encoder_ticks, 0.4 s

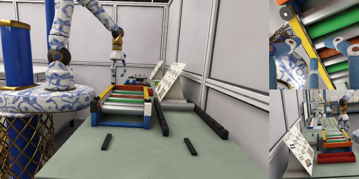R joints -17 3 16 127 -1 50 87, 334 176 180, 0 0 -100, 60 -80 0, 47, tips 0 -34 147, 26 15 147, -26 15 147. Torso joints 578. Base. Camera 486 -837 286, -3 98 -19, 100 4 4
1851,2087,2229,3491,2032,2618,3038,47,0,-34,147,26,15,147,-26,15,147,578,0,0,2048

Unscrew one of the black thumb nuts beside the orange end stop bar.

1761,2123,2252,3474,2020,2598,3588,38,0,-26,145,19,11,144,-19,11,144,578,0,0,2048
